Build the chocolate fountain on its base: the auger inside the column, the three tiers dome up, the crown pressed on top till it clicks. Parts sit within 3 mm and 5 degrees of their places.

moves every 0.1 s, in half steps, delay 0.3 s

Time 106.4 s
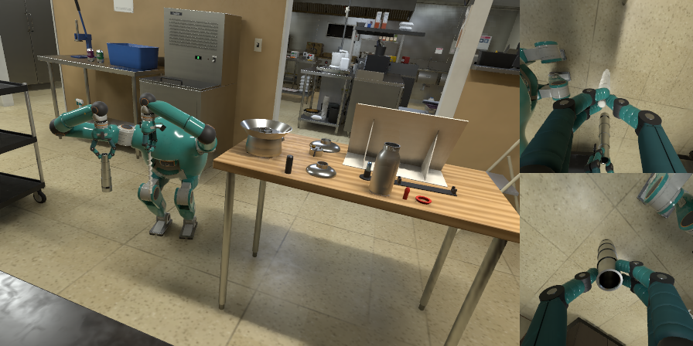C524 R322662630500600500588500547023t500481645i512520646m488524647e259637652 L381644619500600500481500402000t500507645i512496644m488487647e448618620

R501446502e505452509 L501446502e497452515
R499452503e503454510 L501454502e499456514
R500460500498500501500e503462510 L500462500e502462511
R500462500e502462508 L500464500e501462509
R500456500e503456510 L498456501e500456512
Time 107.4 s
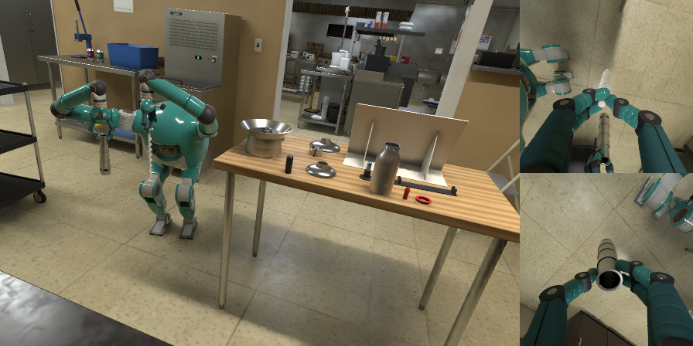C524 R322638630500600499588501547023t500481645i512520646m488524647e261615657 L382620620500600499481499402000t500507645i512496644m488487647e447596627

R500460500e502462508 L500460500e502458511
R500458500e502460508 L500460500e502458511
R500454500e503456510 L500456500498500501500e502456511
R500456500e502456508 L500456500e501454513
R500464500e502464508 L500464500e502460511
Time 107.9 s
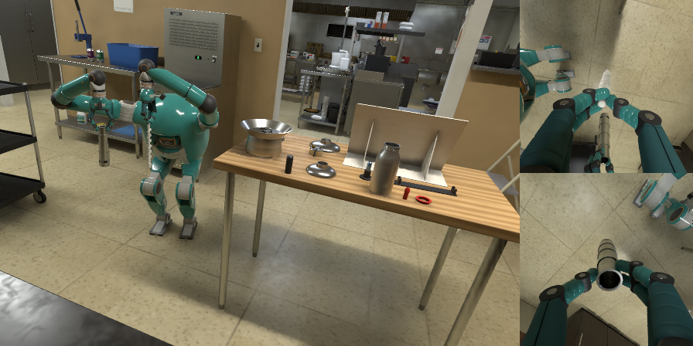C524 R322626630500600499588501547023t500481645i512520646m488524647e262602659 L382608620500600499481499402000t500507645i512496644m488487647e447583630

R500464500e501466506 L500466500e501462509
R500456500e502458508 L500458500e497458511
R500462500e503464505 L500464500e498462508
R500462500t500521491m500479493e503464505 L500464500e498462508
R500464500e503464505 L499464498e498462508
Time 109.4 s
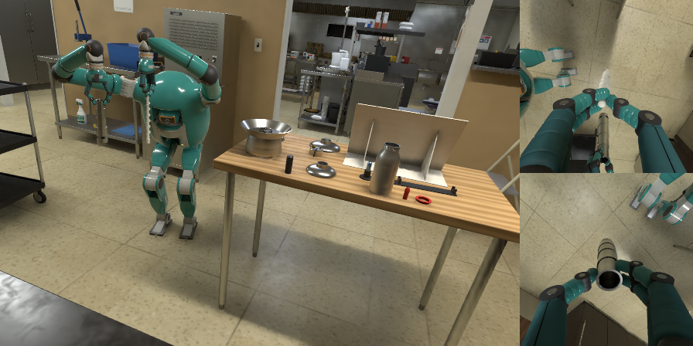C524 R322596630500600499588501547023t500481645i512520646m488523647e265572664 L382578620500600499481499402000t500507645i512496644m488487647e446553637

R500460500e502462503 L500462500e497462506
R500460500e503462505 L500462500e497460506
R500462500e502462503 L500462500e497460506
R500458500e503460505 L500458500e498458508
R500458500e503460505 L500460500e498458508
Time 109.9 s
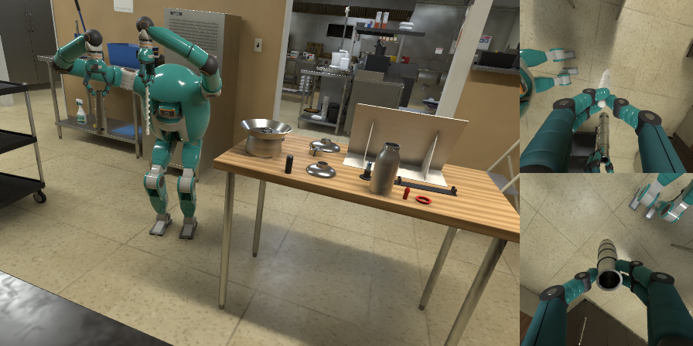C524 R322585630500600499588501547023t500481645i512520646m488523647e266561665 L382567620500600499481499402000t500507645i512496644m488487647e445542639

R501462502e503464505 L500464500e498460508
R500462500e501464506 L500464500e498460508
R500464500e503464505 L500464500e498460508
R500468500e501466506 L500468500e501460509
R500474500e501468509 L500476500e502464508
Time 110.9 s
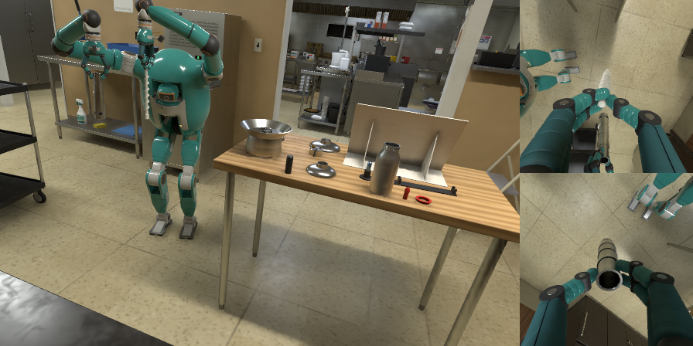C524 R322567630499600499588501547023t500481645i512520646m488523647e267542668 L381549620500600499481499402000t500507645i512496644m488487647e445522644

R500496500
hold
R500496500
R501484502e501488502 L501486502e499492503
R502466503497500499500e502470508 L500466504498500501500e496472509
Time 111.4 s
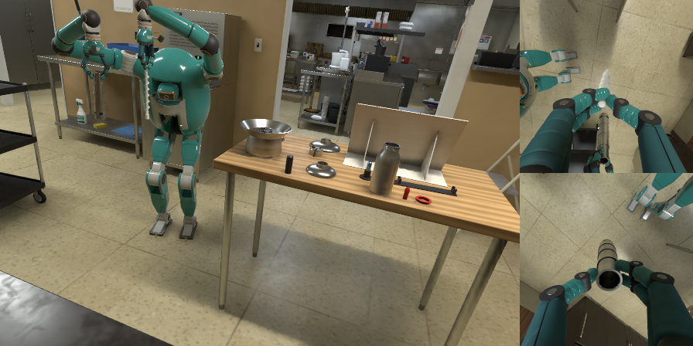C524 R322567630500600500588500547023t500481645i512520646m488523647e267542668 L382550619500600499481499402000t500507645i512496644m488487647e445521644

R500446504496500500500e505452513 L500446507e496450521
R499438505e508446514 L500438507497500499500e494444525
R500444504498500501500e509450516 L500444504497500499500e492448526
R501450502e510452517 L499452503e493448527
R500458500e511458519 L500460500e494450529
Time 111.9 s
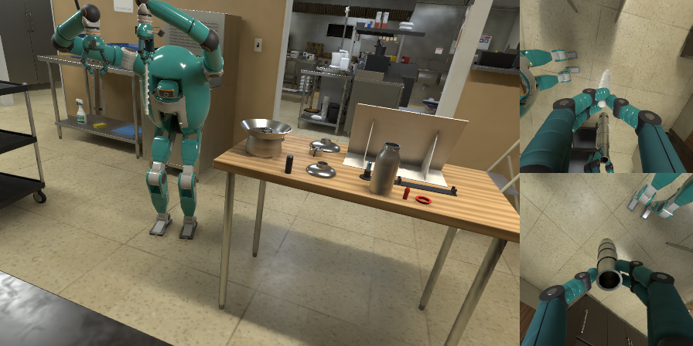C524 R322560630500600498588501547024t500481645i512520646m488523647e268536670 L382543620500600498481498402000t500507645i512496644m488487647e444516646

R500468500e513468518 L500470500e492460530
R499478498502500499500e516474519 L500480496e487466533
R499496494503500498500e515482517 L498498489503500501500e484478528
R500510493504500500500 L500512488504500500500
hold
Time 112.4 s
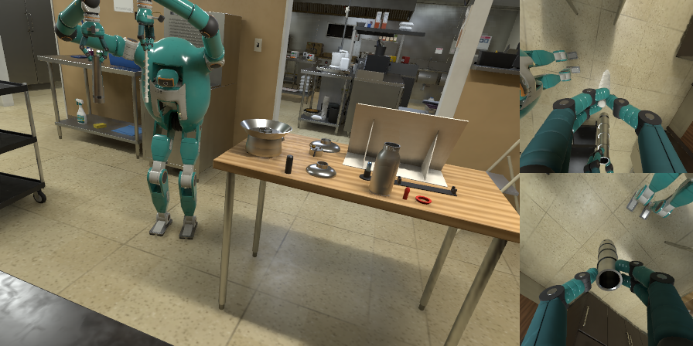C524 R322548631499600498588502547024t500481645i512520646m488523647e271524674 L382530621500600498481498402000t500507645i512496644m488487647e442502654

R501500497
hold
R500490504
B503501503
B510506513
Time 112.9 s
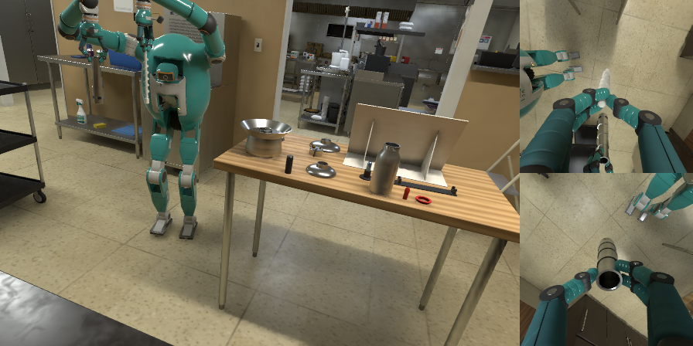C524 R322549629500600501588500547024t500481645i512520646m488523647e273522676 L382531619500600500481500402000t500507645i512496644m488487647e439500657

B521512526
B532519539
B541525550
B547529559
B551532565
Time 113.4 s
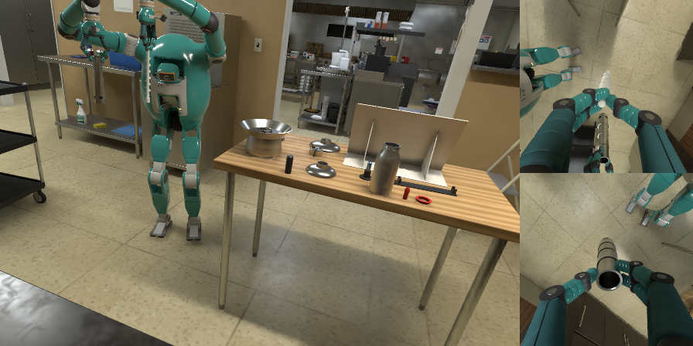C524 R330548621500600500586500552023t500481645i512520646m488523647e282522660 L390530614500600499487499401000t500507645i512496644m488487647e449500653

B553534567
B554534568
B552533565
B547530560
B540525552
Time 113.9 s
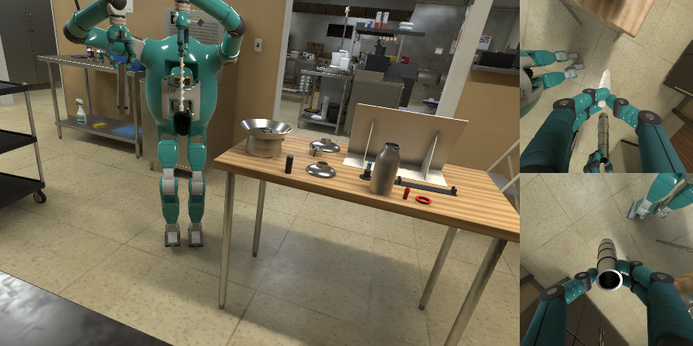C524 R371548588500600500573500568023t500481645i512520646m488523647e312522620 L431530593500600500507500400000t500507645i512496644m488487647e478500645

B532520541
B523514529
B513507515
hold
B500500501
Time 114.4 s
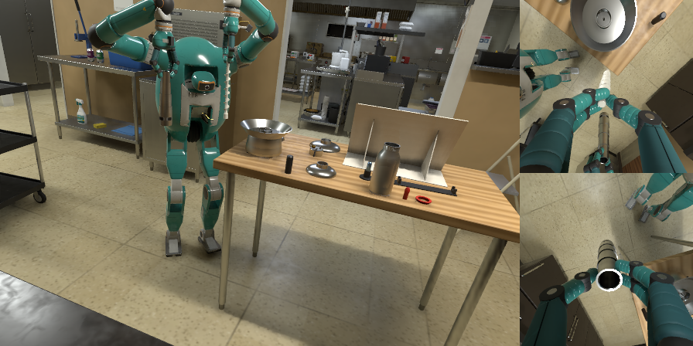C524 R421548563499600500556500583023t500481645i512520646m488523646e358522580 L479531582500600500529500404000t500507645i512496644m488487647e513500643

hold
B502501503
B504502504
B505503506
B506503506
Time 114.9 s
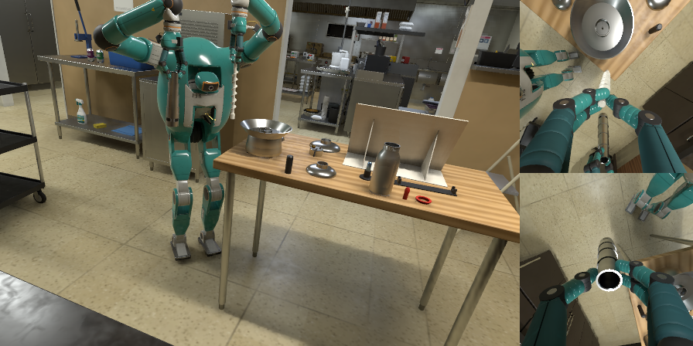C524 R424548563500600500555500584023t500481645i512520646m488523647e360522579 L482530582500600499531499405000t500507645i512496644m488487647e515500643

Rt500521492i500482493m500479492 B506503507
B506503507
B507504508
B508504509
B508504510
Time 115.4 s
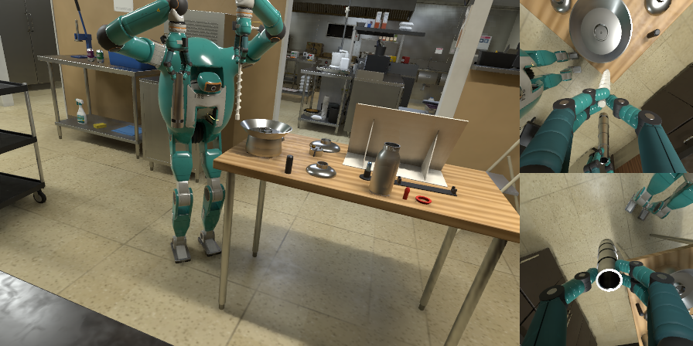C524 R430548561500600500553500585024t500481645i512520646m488523646e364522576 L486530581500600500533500406000t500507645i512496644m488487647e518500643

B508505510
B508505510
B509505511
B509505511
B509505511
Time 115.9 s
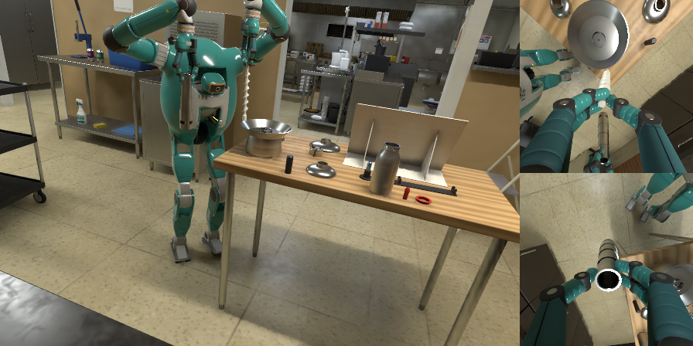C524 R438548558500600500550500587024t500480646i512519646m488522646e372522571 L494530581500600500536500407000t500507645i512496644m488487647e523500643

B509505511
B509505512
B509506512
B510506511
B510505511
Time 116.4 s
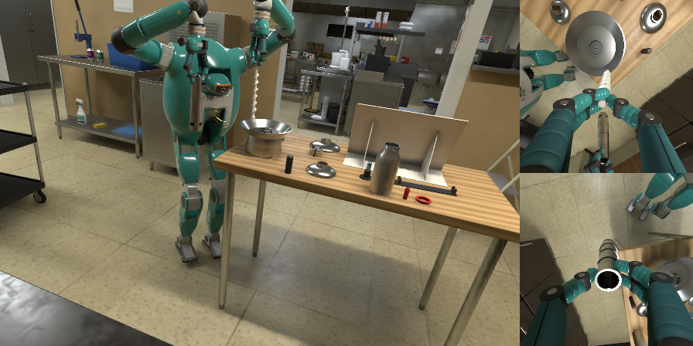C524 R448548556500600500546500589024t500480646i512519646m488522646e381522566 L503530580500600500540500408000t500507645i512496644m488487647e529500644

B509504511
Rt500523490i500484494 B508504511
B508505510
B507505509
B507504508
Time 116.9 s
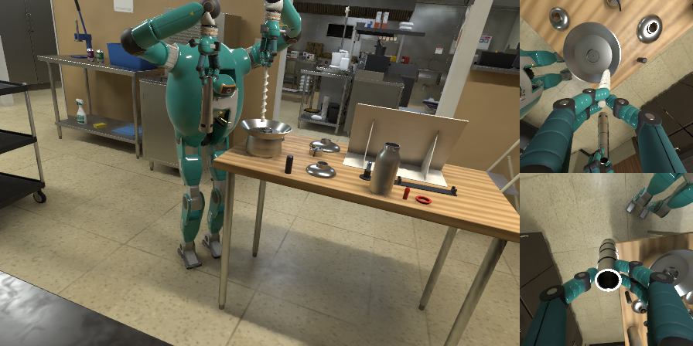C524 R459548553500600500543500591024t500480646i512519646m488522646e391522561 L513530580500600500544500410000t500507645i512496644m488487647e536500645

B507503508
B506503508
B505503507
B504503505
B504502504
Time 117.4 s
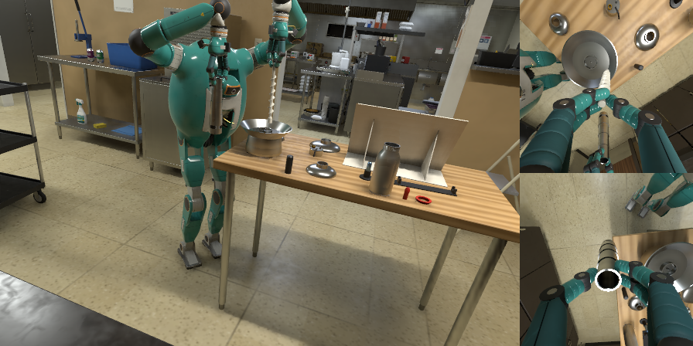C524 R467548552500600500539500592024t500480646i512519646m488522646e399522557 L520530581500600500547500412000t500507645i512496644m488487647e541500647

B503502504
B502501503
B502501502
hold
hold
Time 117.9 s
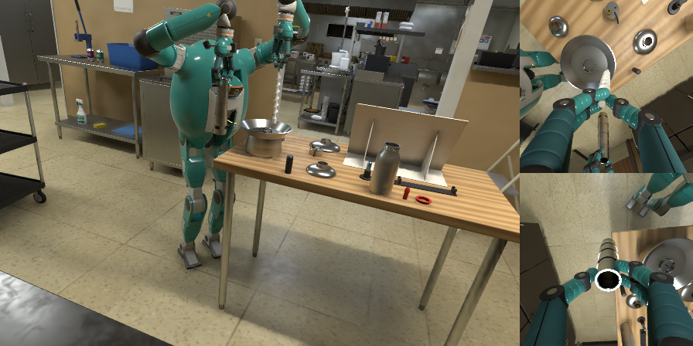C524 R472548551500600500537500593024t500480646i512519646m488522646e404522555 L524530581500600500549500413000t500507645i512496644m488487647e544500647

hold
hold
hold
hold
hold
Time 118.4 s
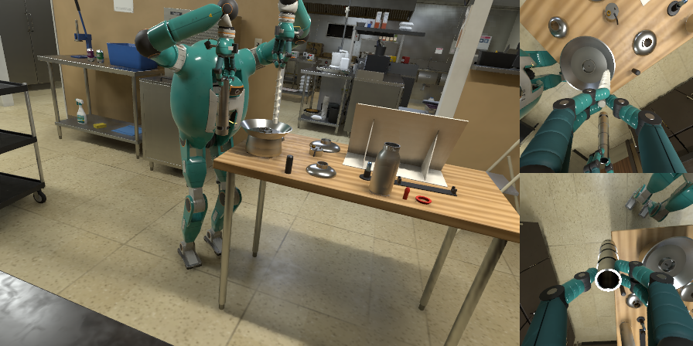C524 R473548551500600500537500593024t500480646i512519646m488522646e405522555 L525530581500600500549500413000t500507645i512496644m488487647e545500648

hold
hold
hold
hold
hold
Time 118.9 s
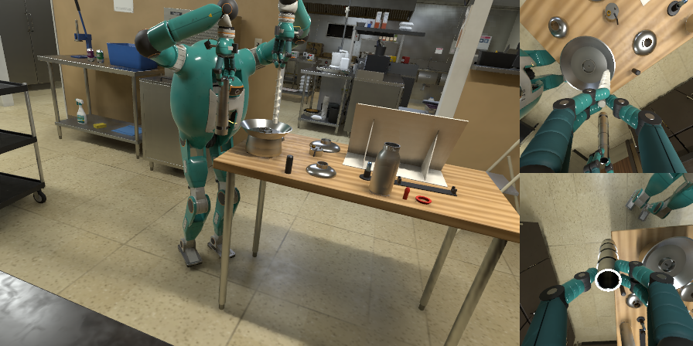C524 R473548551500600500537500593024t500480646i512519646m488522646e405522555 L525530581500600500549500413000t500507645i512496644m488487647e545500648

hold
hold
hold
hold
hold
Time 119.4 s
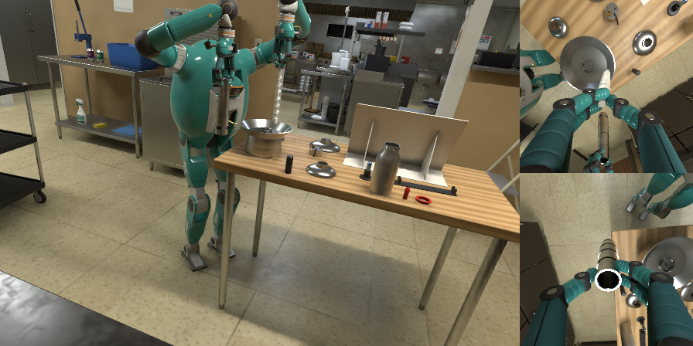C524 R473548551500600500537500593024t500480646i512519646m488522646e405522555 L525530581500600500549500413000t500507645i512496644m488487647e545500648

hold
hold
R514492515500504500500e509486504 L507482512500494500500e504484514
R530486531500506500500e520468507 L516462528500486500500e506464529
R545478550500510500500e530450512 L525440546500476500500e505444548
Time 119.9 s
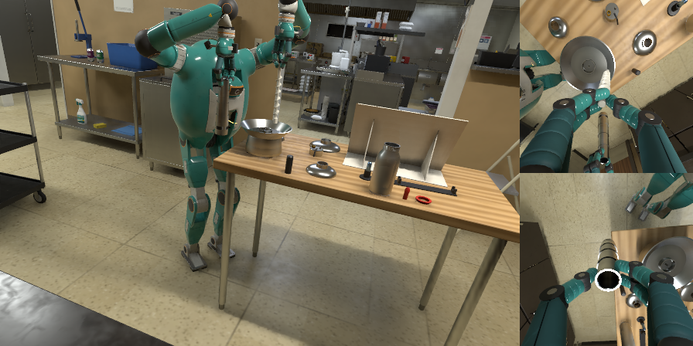C524 R473548551500600500537500593024t500480646i512519646m488522646e405522555 L525530581500600500549500413000t500507645i512496644m488487647e545500648

R554476561500512500500e539438519 L532428558500470500500e503432561
R560476567500514500500e543432526 L536418565498468501500e498428568
R563480568502514499500e548434530 L538420568501466502500e493432571
R564484567502514499500e556452528 L542432575501466502500e495438579
R563490568502514499500e563474524 L548446583500466500500e505450588
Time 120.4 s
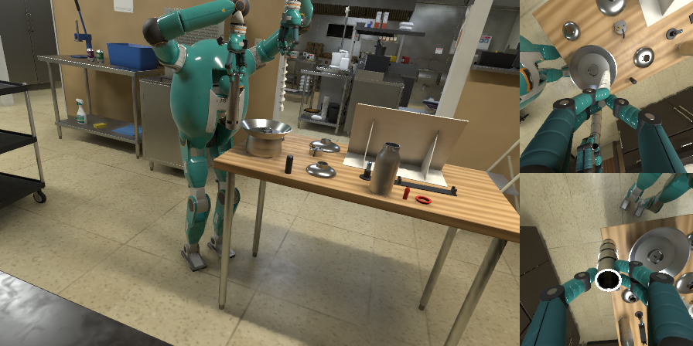C524 R483543562500600500545501589024t500480646i512519646m488522646e411512557 L531516592501600499565499424000t500507645i512496644m488487647e546489657

R564490569500514500500 L553456590500466500500e518468589
R564490569500514500500 L553466594500466500500e529486585
R565496568502514499500 L554476596500466500500e532496583
R563496568501514497500 L554480596500466500500e530504582
R558500563499514498500 L554488591503466501500e520504581
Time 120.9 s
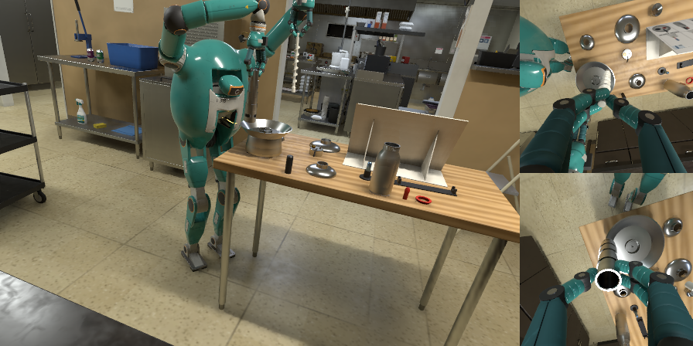C524 R500540581499600500556501583024t500480646i512519646m488522646e427501565 L543501614500600500585500448000t500507645i512496644m488487647e547474679

R550508554500512500500 L550496586503468501500e512502576
R535516535 L538494568500476500500e503498565
R516526519499502498500 L523494547500484500500e497496546
R503538505500502500500 L512502521e500500516
R500534500 Le499500505
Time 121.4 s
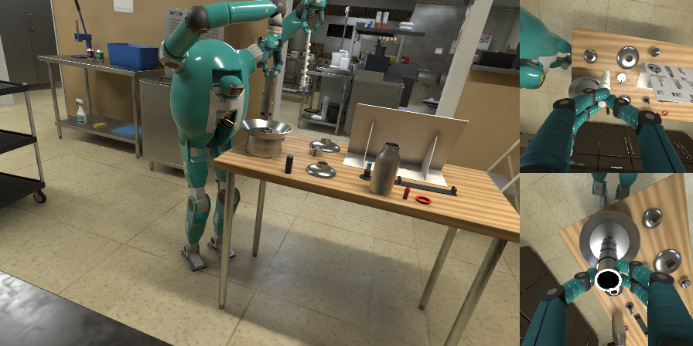C524 R516541597499600500566500575024t500480646i512519646m488522646e445498574 L557497638500600500597500476000t500507645i512496644m488487647e554475702

R501518497
hold
hold
hold
R495508496
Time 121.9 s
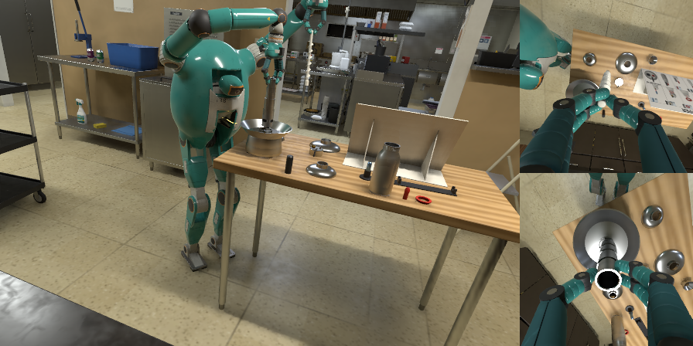C524 R517548599500600500567500574024t500480646i512519646m488522646e447501574 L560497643500600500598500481000t500507645i512496644m488487647e553474708

R492516491
R493520492m500481493
R497518499
R498518501
R500520500
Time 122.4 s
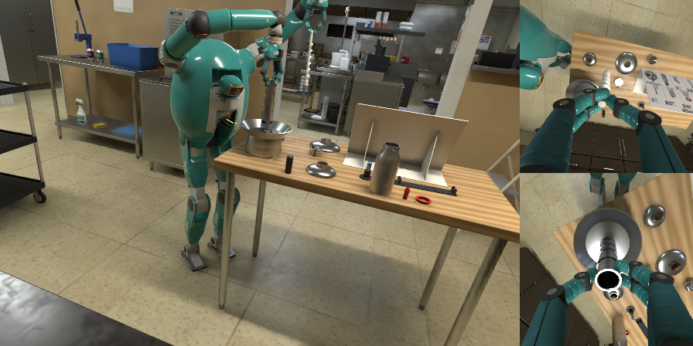C524 R516551597500600500567500574024t500480646i512519646m488522646e446502573 L560497643500600500598500481000t500507645i512496644m488487647e553474708

R500520500
R500518500
R500510500
R500506500
hold
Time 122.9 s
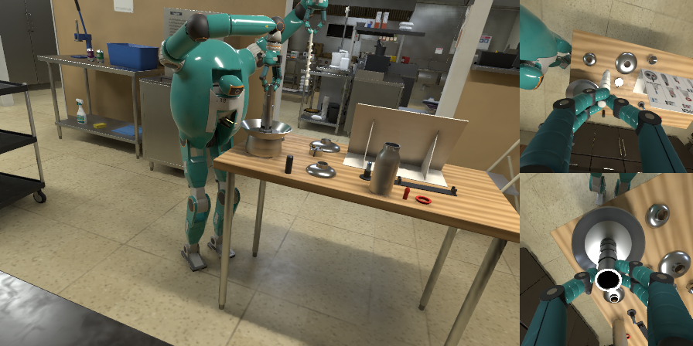C524 R516556598500600500567500575023t500480646i512519646m488523646e446505571 L560497643500600500598500481000t500507645i512496644m488487647e553474708

hold
Rt500518493i500488496m500485496
Rt500506498i500496499m500495499
Rt500499500i500501500m500501500
Rt500498500i500502500m500502500
R499506498t500497500i500503500m500503500
Rt500496500i500504500m500503500
Rt500486499i500513500m500512500
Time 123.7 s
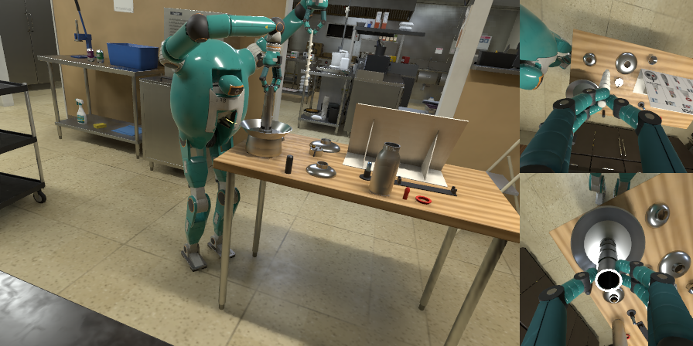C524 R516557598500600500567500575026t500479646i512521646m488524646e446505571 L560497643500600500598500481000t500507645i512496644m488487647e553474708

Rt500481499i500518500m500518500
Rm500514500
Rt500492500i500508500m500506500
hold
hold
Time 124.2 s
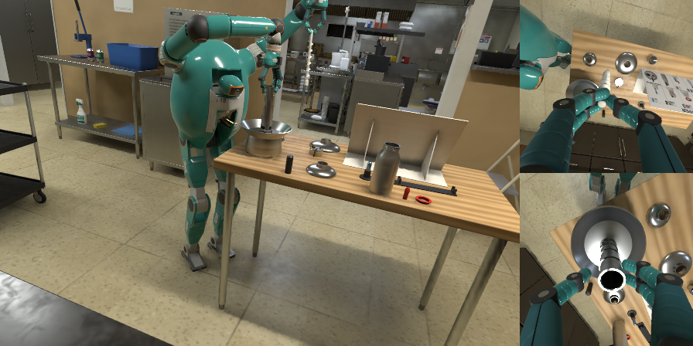C524 R516557597500600500567500575057t500463645i512536646m488538647e446506571 L560497643500600500598500481000t500507645i512496644m488487647e553474708

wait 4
R500498500
R500482500
R498460501 L496498498500498500500
R495446499500496500500 L485492486500492500500
R488438495500492500500 L471484471500486500500
R466434485500478500500 L455476455498478501500
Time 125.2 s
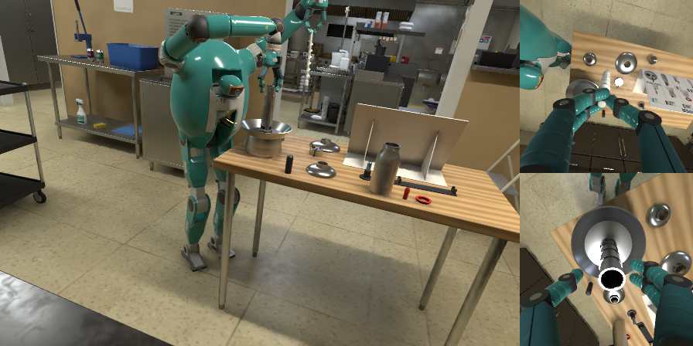C524 R516556597500600500567500575066t500458645i512540646m488541647e446505571 L560497643500600500598500481000t500507645i512496644m488487647e553474708

R444432475500462500500e451472487 L444470444498474501500
R423432467500450500500e426460485 L439470439498472501500
R409434463500442500500e408452489 L439474439499472503500
R397446458500438500500e399468485 L439478439499470503500
R390462455498438501500e393482484 L439482439499470503500
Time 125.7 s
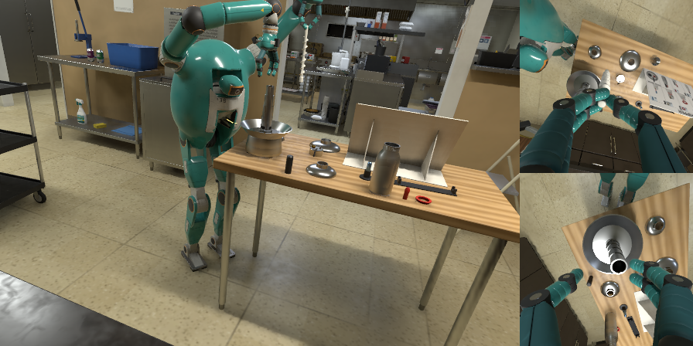C524 R509539595500600500554500584066t500458645i512540646m488541647e440499571 L551492634500600500600500496000t500507645i512496644m488487647e548469699

R388476452499438503500e391496485 L438490437498470501500
R391484452501440502500e393502491 L439494436498470501500
R399488457500444500500e399500501 L438494437497470502500
R412496464498452501500 L439500439498472504500
R435498473499464503500 L447502445499474503500
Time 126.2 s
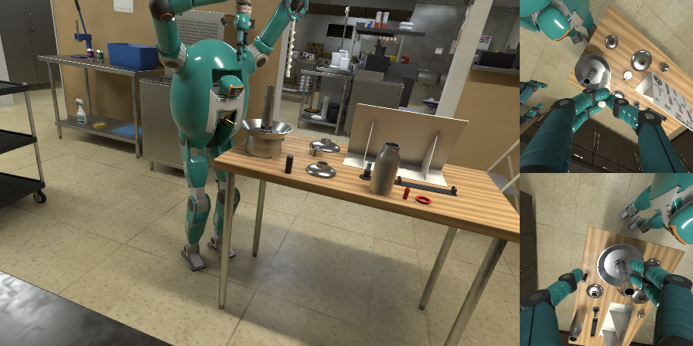C524 R481526583500600500500500600066t500458645i512540646m488541647e412492567 L534487616498600500597502524000t500507645i512496644m488487647e534465682

R459498482501476502500 L459508457498480501500
R481500491501488502500 L478520474498488501500
R495500499 L492524491
L500518500
hold
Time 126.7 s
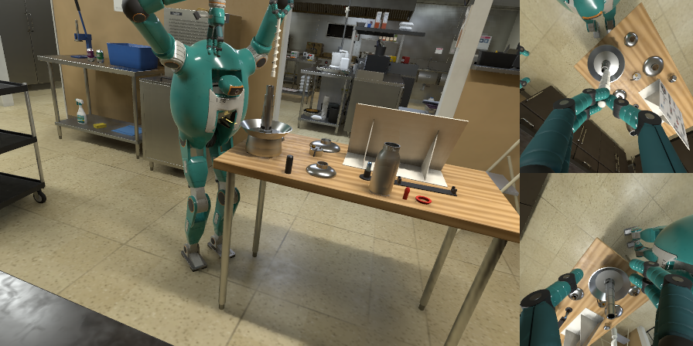C524 R460524574501600500461500592066t500458645i512540646m488541647e391495566 L519487601497600498588503547000t500507645i512496644m488487647e522466668

hold
hold
L502508499501500502500
L504520500
L504528500501500502500
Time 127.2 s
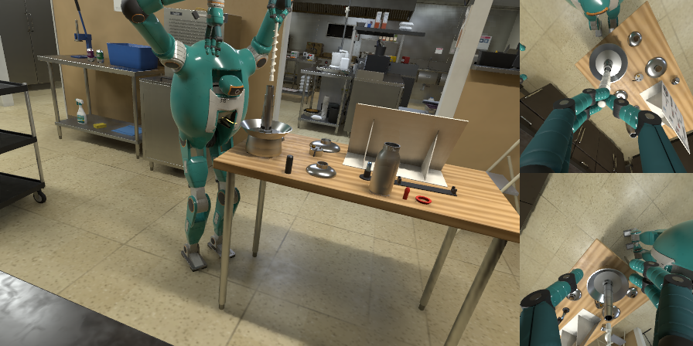C524 R460524574500600500460500592066t500458645i512540646m488541647e391495566 L518491600497600497587504549000t500507645i512496644m488487647e523466668

L502530499
L500532500
L500532500
L500532500
L500532500
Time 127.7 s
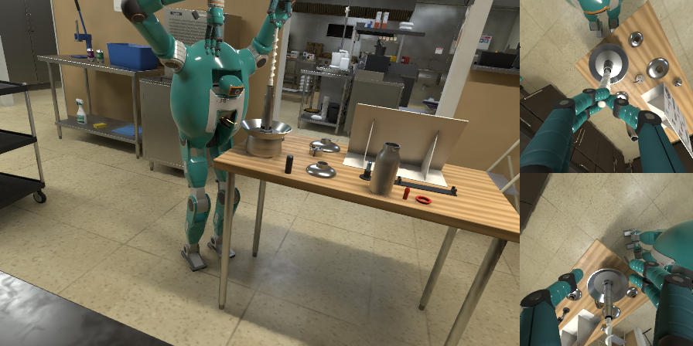C524 R460524574500600500460500592066t500458645i512540646m488541647e391495566 L518496600496600498587505549000t500507645i512496644m488487647e526466670

L500534500e507498508
L503532501
L500530500
L500528500
L500518500
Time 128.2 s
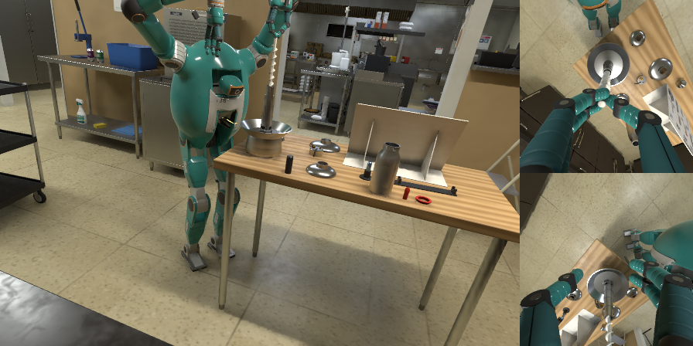C524 R460525574500600500460500592066t500458645i512540646m488541647e391495566 L518506600496600498587505549000t500507645i512496644m488487647e530466673

hold
hold
L500516500
L500534500
R500500500 L502544499
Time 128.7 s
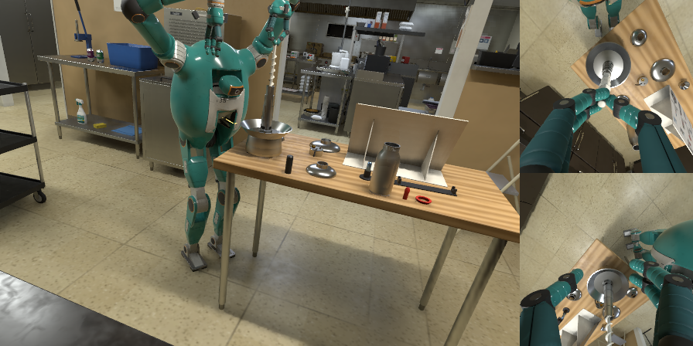C524 R460524574500600500460500592066t500458645i512540646m488541647e391495566 L518511600496600498587505549000t500507645i512496644m488487647e531466674

L502546499
L500548500
L500548500
L500546500
L500546500
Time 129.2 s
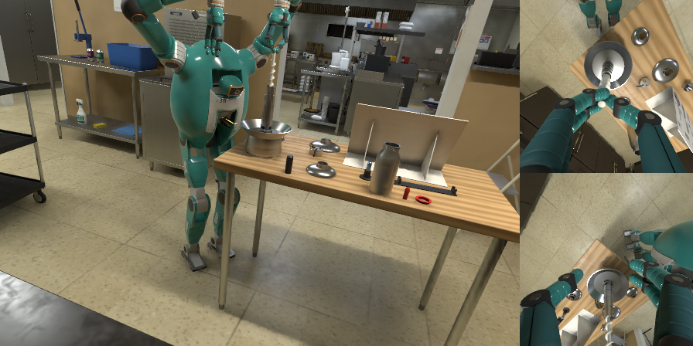C524 R460524574500600500460500592066t500458645i512540646m488541647e391495566 L518519600496600498587505549000t500507645i512496644m488487647e534468674

L500546500
L502548499
L502546499
L500542500
L500530500
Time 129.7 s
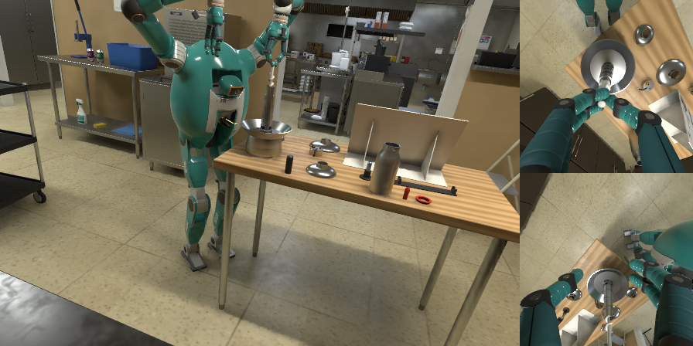C524 R460524574500600500460500592066t500458645i512540646m488541647e391495566 L518532600496600498587505549000t500507645i512496644m488487647e537470674

L500520500
L500516500
L500516500
L500514500
L500514500
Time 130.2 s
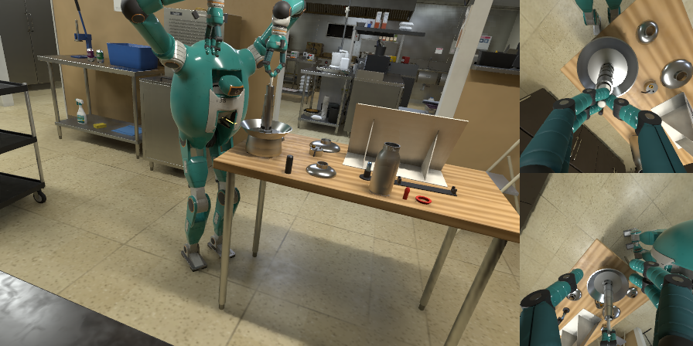C524 R460524574500600500460500592066t500458645i512540646m488541647e391495566 L518542600496600498587505549000t500507645i512496644m488487647e539472673

L500514500e496498498
L500514500
L500508500
hold
hold
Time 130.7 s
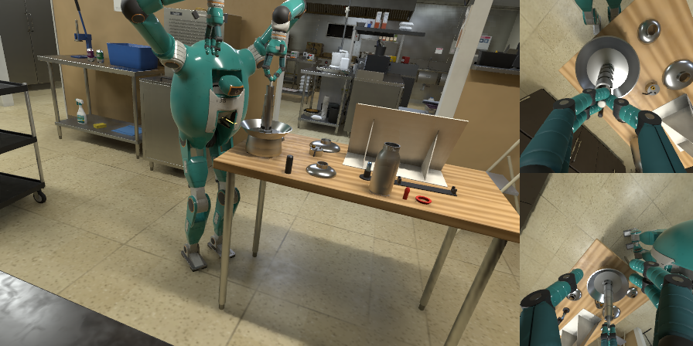C524 R460524574500600500460500592066t500458645i512540646m488541647e391495566 L518547600496600498587505549000t500507645i512496644m488487647e539472672

Lt500496499i500501500m500509497
Lt500499500m500503499
Lt500501500i500499500m500499500
Lt500502500i500497500m500498500
Lt500503500i500496500m500497500
Lt500504500i500495500m500496500
Lt500513500i500484502m500488500
Lt500521500i500473502m500478499
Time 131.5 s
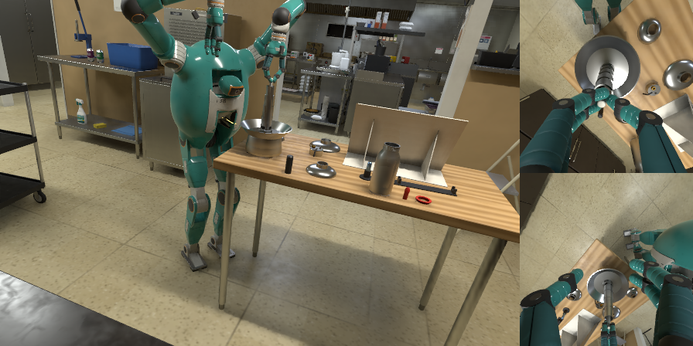C524 R460524574500600500460500592066t500458645i512540646m488541647e391495566 L518547600496600498587505549001t500509646i512495644m488485647e539472672

Lt500526500i500465501m500472498
Lt500521500i500477500m500482499
Li500489500m500494500
hold
hold
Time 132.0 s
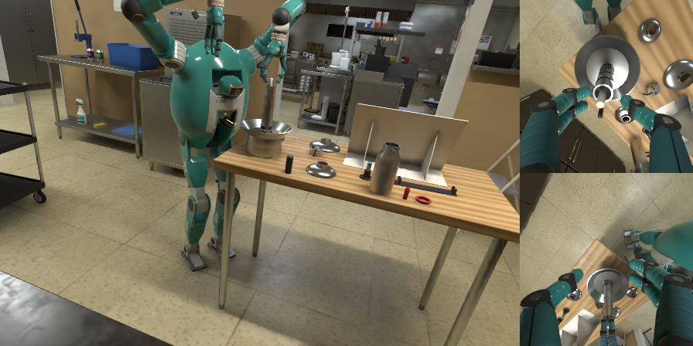C524 R460524574500600500460500592066t500458645i512540646m488541647e391495566 L518547600496600498587505549052t500533646i512466646m488461646e539472672

hold
hold
hold
L500498500
L500480500
